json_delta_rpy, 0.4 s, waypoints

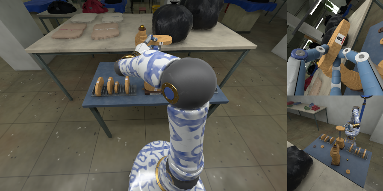R 602 8 386, 71 -70 5, 1 -6 -100, 10, tips 0 -21 146, 5 7 143, -6 7 143. Base. Head -7 49. Camera 18 142 644, 66 -8 -75, -12 -99 0

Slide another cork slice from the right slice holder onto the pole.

{"arm": {"position": {"x": 0.2, "y": -1.2, "z": -14.1}, "rotation": {"roll": 1.0, "pitch": -1.0, "yaw": -0.5}, "grip": 0.00, "thumb": {"thumb_x": 0.0, "thumb_y": 18.9, "thumb_z": -9.1}, "index": {"index_x": -15.0, "index_y": -13.1, "index_z": -12.0}, "middle": {"middle_x": 13.9, "middle_y": -11.0, "middle_z": -10.9}}, "head": {"pan": 0.1, "tilt": 0.0}}
